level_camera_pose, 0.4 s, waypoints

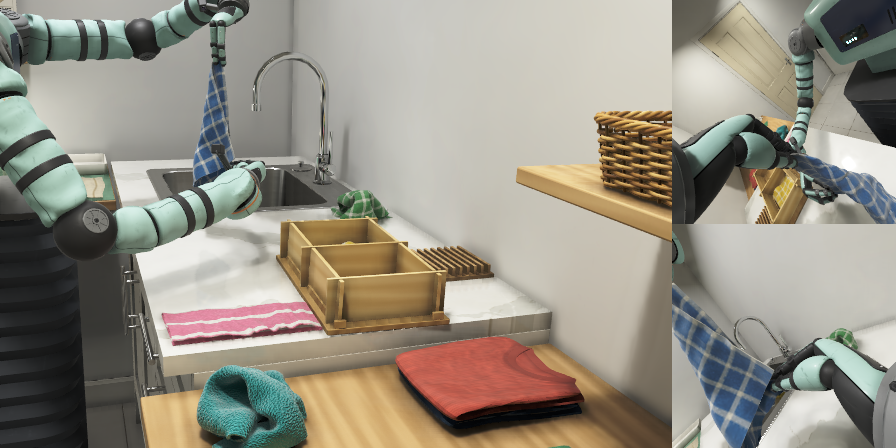R -194 294 1449, -59 8 80, 80 -8 60, 0, tips 12 37 105, 19 44 106, 3 43 106. L -232 84 1496, -2 99 -17, 9 17 98, 0, tips 12 -36 106, 18 -44 106, 4 -40 106. Base. Camera 443, 1 27 96, 100 -3 0
R452573612441508580580492560000t500500500i500500500m500500500 L442521624498599483509517598000t500500500i500500500m500500500 B500500500

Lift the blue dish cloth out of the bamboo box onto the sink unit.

R464566609458546578585492551000t501514496i498491497m501496498 L450524636512598487512511599000t502485495i499509497m500505497
